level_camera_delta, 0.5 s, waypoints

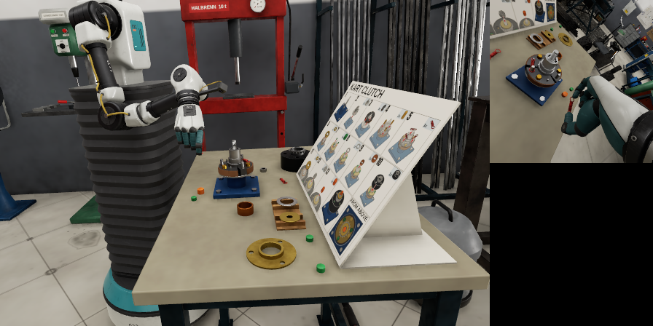R -140 245 810, 0 100 0, 16 0 -99, 21, tips 17 22 107, 17 71 108, 6 45 65, -10 42 58, -22 41 52. Base. Camera 1185, -2 32 95, 100 5 0

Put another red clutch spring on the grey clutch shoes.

R565479464500560501485t500503499i500496499m500500500r500500500l500500500 B500500500
